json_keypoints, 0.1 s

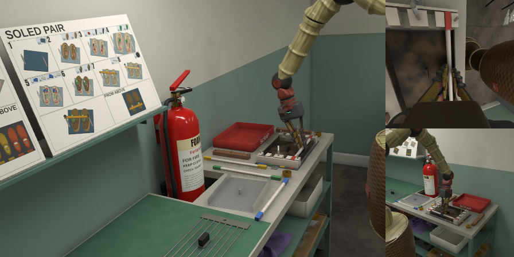R 416 -241 44, -28 9 -96, -91 30 29, 11. Base. Camera 462 1263 645, 25 -91 -32, -97 -23 -9
{"arm": {"points": [449.0, -251.0, 159.1, 430.3, -245.5, 39.7, 401.8, -236.1, 48.6]}, "base": [0.0, 0.0, 0.000]}

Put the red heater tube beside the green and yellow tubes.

{"arm": {"points": [448.9, -250.9, 163.4, 428.5, -244.9, 44.5, 403.9, -236.8, 52.2]}, "base": [0.2, 0.2, 0.000]}
